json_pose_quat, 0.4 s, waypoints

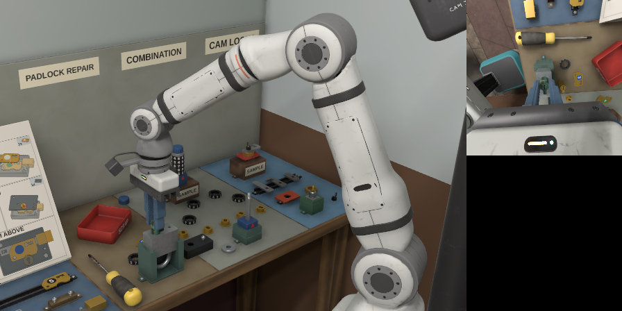R 534 79 131, -1 1 -100, 96 -26 -1, 18. Base. Camera -223 938 792, 50 -76 -41, -83 -56 3
{"arm": {"position": [0.534, 0.079, 0.131], "rotation": [0.005, -0.795, -0.607, 0.002], "gripper": 0.018}, "base": [0.000, 0.000, 0.000]}

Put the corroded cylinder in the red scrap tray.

{"arm": {"position": [0.533, 0.079, 0.157], "rotation": [0.004, -0.795, -0.607, 0.001], "gripper": 0.000}}
